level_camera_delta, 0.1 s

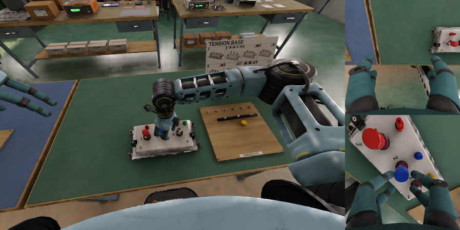R -24 476 253, 0 100 0, 47 0 88, 32, tips 18 -24 131, 19 24 131, -19 24 131, -19 -23 131. L -400 261 202, 0 100 0, 99 0 13, 112, tips 19 66 131, 19 -66 131, -19 -66 131, -19 66 131. Base. Camera 571, 0 81 58, 100 0 0

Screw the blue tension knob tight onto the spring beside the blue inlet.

R502499511500430500499i500500500m500500500r500500500 L500500500500500500500 B500500500
